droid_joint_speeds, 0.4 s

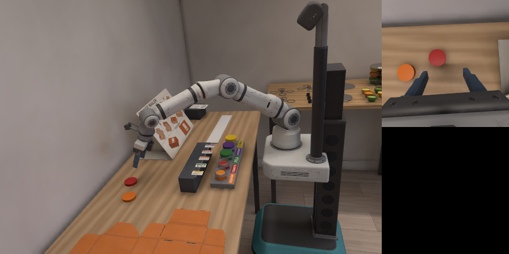R joints -39 49 55 -16 57 41, 692 443 107, 41 3 -91, 8 -100 0, 75. Torso joints 413. Base. Camera 47 1439 730, 32 -86 -39, -95 -29 -13

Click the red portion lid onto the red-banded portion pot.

[0.01, 0.49, -0.68, 0.00, 0.15, -0.05, 0.31, 0.000, 0.000, 0.000, 0.000]
